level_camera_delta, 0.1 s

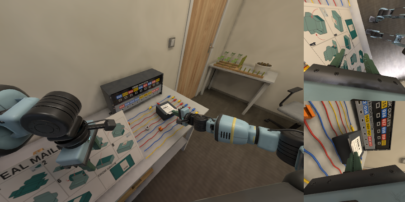R 155 516 501, -50 40 77, -21 -92 34, 0. L -191 357 141, 0 100 0, 13 0 -99, 56. Base. Camera 1385, 0 64 77, 100 0 0

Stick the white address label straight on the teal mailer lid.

R501494499499500500499 L500500500 B500500500
